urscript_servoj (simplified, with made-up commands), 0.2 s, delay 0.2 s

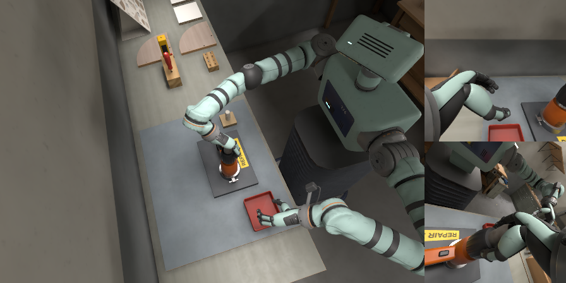R joints 99 16 -49 38 161 -136 -37, 530 28 1058, 0 1 -100, -75 66 1, 44, tips 13 11 105, 18 68 105, 3 67 105. L joints 16 98 3 130 -117 50 -102, 471 266 1090, 24 -67 -71, -94 -34 0, 46, tips 13 -10 104, 18 -69 105, 4 -69 105. Torso joints 227. Base. Camera 617 421 1894, -4 -47 -88, -96 26 -9
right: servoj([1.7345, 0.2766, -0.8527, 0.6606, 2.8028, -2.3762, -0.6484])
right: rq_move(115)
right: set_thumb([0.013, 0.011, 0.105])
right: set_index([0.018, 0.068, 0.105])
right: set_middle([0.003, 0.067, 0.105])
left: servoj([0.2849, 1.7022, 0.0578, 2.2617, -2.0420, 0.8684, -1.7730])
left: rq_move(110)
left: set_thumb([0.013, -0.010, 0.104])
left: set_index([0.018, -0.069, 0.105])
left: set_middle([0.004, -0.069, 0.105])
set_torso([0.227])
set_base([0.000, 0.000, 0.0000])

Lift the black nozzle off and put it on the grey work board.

right: servoj([1.7648, 0.2778, -0.8548, 0.6385, 2.8372, -2.4016, -0.6199])
right: rq_move(162)
right: set_thumb([0.013, 0.034, 0.101])
right: set_index([0.018, 0.054, 0.103])
right: set_middle([0.003, 0.058, 0.103])
left: servoj([0.2829, 1.7024, 0.0600, 2.2622, -2.0418, 0.8686, -1.7729])
left: set_thumb([0.012, -0.010, 0.104])
left: set_index([0.018, -0.070, 0.105])
left: set_middle([0.004, -0.068, 0.105])
set_base([0.000, 0.000, 0.0001])
